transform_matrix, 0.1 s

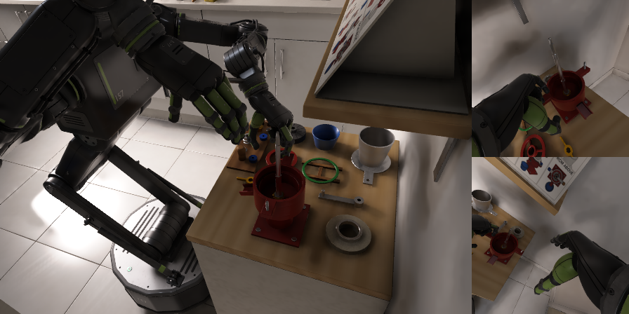R 467 -241 393, 0 0 -100, 100 0 0, 96, tips 15 -12 123, 21 106 124, 4 106 125, -13 107 122, -28 104 102. L 502 -52 173, -2 -32 -95, -97 25 -6, 37, tips 15 -10 116, 15 -81 116, 6 -43 75, -10 -40 66, -21 -40 59. Base. Camera 687 -588 686, -34 66 -68, 92 37 -10
right matrix: 0.000 1.000 -0.002 0.467 1.000 0.000 0.002 -0.241 0.002 -0.002 -1.000 0.393; gripper: 0.096; thumb: 0.015 -0.012 0.123; index: 0.021 0.106 0.124; middle: 0.004 0.106 0.125; ring: -0.013 0.107 0.122; little: -0.028 0.104 0.102
left matrix: -0.255 -0.967 -0.018 0.502 -0.916 0.248 -0.317 -0.052 0.311 -0.065 -0.948 0.173; gripper: 0.037; thumb: 0.015 -0.010 0.116; index: 0.015 -0.081 0.116; middle: 0.006 -0.043 0.075; ring: -0.010 -0.040 0.066; little: -0.021 -0.040 0.059
base: 0.000 0.000 0.000

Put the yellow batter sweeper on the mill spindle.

left matrix: -0.359 -0.930 -0.073 0.485 -0.875 0.363 -0.320 -0.036 0.324 -0.051 -0.945 0.166; gripper: 0.026; thumb: 0.016 -0.019 0.107; index: 0.016 -0.074 0.110; middle: 0.007 -0.044 0.075; ring: -0.010 -0.040 0.065
